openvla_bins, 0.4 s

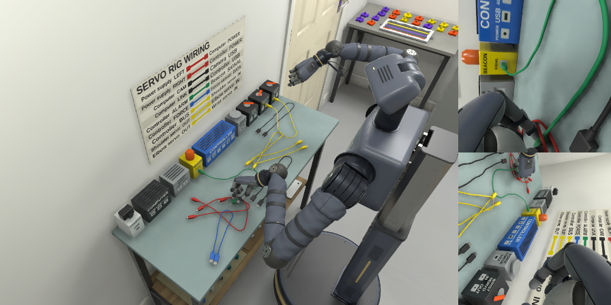R 285 -317 1533, -53 22 82, -59 60 -54, 9, tips 15 30 124, 15 64 126, 6 43 74, -10 40 66, -21 38 59. L 29 193 1399, -46 86 21, 72 50 -48, 0, tips 15 -36 125, 16 -58 126, 6 -44 69, -10 -40 61, -21 -40 55. Base. Camera 1172, 0 -68 -73

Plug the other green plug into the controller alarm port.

128 128 128 128 128 128 25 128 128 128 128 128 128 128 128 128 128 128 128 128 128 128 128 119 120 128 128 128 0 126 139 134 126 117 134 128 128 124 128 128 126 128 128 126 128 128 128
